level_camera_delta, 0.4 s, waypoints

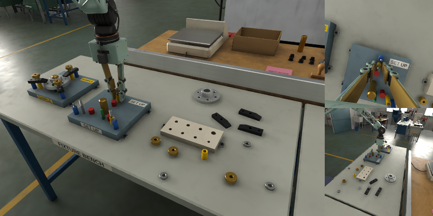R -218 512 830, 0 100 0, 93 0 -37, 28. Base. Camera 579, -3 58 81, 100 5 0

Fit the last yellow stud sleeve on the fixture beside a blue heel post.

R502445498500500500500 B500500500
